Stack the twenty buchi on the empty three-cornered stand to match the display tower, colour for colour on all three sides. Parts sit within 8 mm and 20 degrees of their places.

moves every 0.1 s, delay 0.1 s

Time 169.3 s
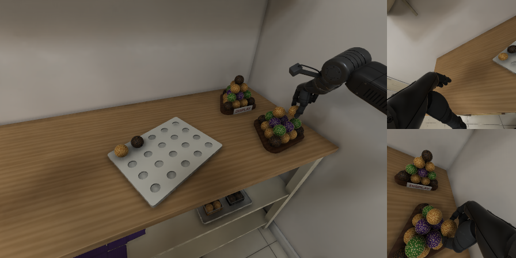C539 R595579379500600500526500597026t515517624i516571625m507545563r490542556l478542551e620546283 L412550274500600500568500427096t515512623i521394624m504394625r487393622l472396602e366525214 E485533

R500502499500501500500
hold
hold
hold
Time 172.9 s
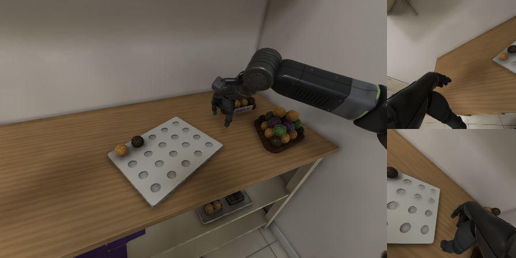C539 R520578364500600500456500590039t515509625i515584625m507543574r490540566l479539560e601540303 L412550274500600500568500427096t515512623i521394624m504394625r487393622l472396602e366525215 E485533

R446507487500485500500
R445507488500485500500e465498519
R445507488500485500500
R445507488500485501500
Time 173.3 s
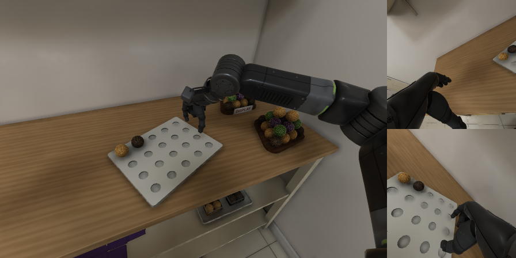C539 R497582359501600500438500579039t515509625i515584625m507543574r490540566l479539560e588540311 L412550274500600500568500427096t515512623i521394624m504394625r487393622l472396602e366525214 E485533

R446507487500485501500
R446507487500485501500e458504513
R446507487501485501500e455502511
R446507488501486500500
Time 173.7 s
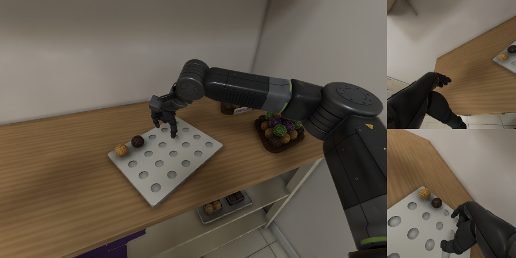C539 R474585354500600500422500563039t515509625i515584625m507543574r490540566l479539560e571541318 L412550274500600500568500427096t515512623i521394624m504394625r487393622l472396602e366525214 E485533

R446507487500486500500
R447506487500485501500
R452506489500485501500
R458505491501486501500e459508498
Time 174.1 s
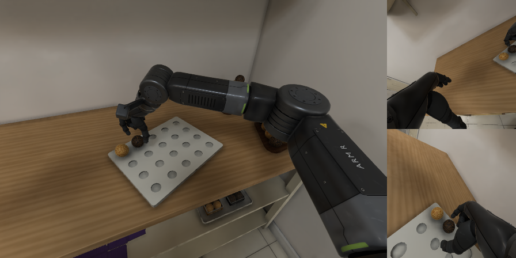C539 R448589349501600499409501542039t515509625i515584625m507543574r490540566l479539560e547545320 L412549274500600500568500427096t515512623i521394624m504394625r487393622l472396602e367525214 E485533

R469504493501489501500e468505497
R479502494501492501500e478503497
R491500497
hold
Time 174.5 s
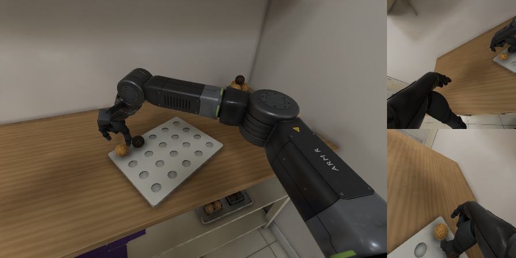C539 R438590347500600500405500531039t515509625i515584625m507543574r490540566l479539560e537546319 L413550274500600500568500427096t515512623i521394624m504394625r487393622l472396602e367525215 E485533

hold
R501499499
hold
hold
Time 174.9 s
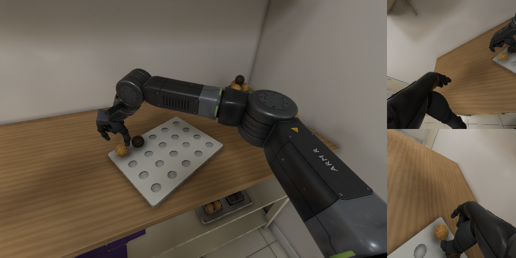C539 R438590347500600500405500531039t515509625i515584625m507543574r490540566l479539560e537547319 L412550274500600500568500427096t515512623i521394624m504394625r487393622l472396602e367525215 E485533

R502499499
R503499499
hold
hold
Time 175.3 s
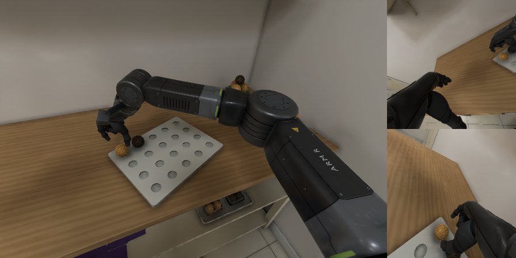C539 R439590347500600500405500531039t515509625i515584625m507543574r490540566l479539560e537547319 L412550274500600500568500427096t515512623i521394624m504394625r487393622l472396602e367525215 E485533

hold
R501512499t500504500i500495500
R502525499
R502527499t500504500i500495500
R502519499t500503500i500495500
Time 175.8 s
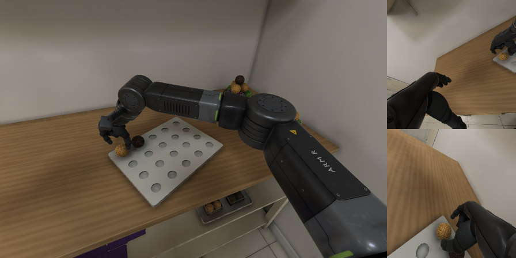C539 R439596346500600500405500531035t515512625i515580625m507543574r490540566l479539560e538550320 L412550274500600500568500427096t515512623i521394624m504394625r487393622l472396602e367525215 E485533

R501510499t500503500i500495500
Rt500504500i500495500
Rt500504500i500495500
Rt500499500i500495500
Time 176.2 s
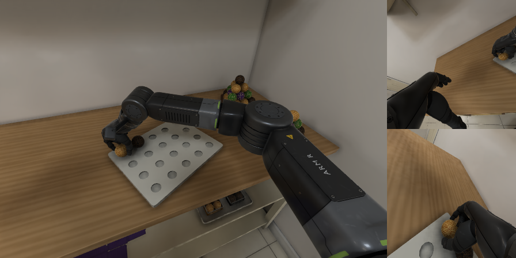C539 R439602346500600500405500531029t515515625i515574625m507543574r490540566l479539560e538553320 L412550274500600500568500427096t515512623i521394624m504394625r487393622l472396602e367525215 E485533

R501497499t500501500i500499500
R502491499t500507499i500495499m500500499r500500499l500500499
R504483500t501512498i501493498m500500497r500500497l500500497
R514474502t501510499l501500497
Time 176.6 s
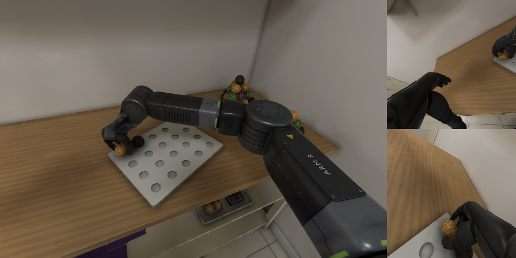C539 R439600346500600500405500531027t515515625i515572625m507543574r490540566l479539559e538552320 L412550274500600500568500427096t515512623i521394624m504394625r487393622l472396602e367525214 E485533

R527470504499501500500t500510499i501491499m500500497r500500497e523483502
R541474507499502500500t500509499m500500497r500500497l501501498e536484502
R550481508500502500500t500508499m500500497l500500498
R555488509500502500500i501490498m500500497r500500497l500500498
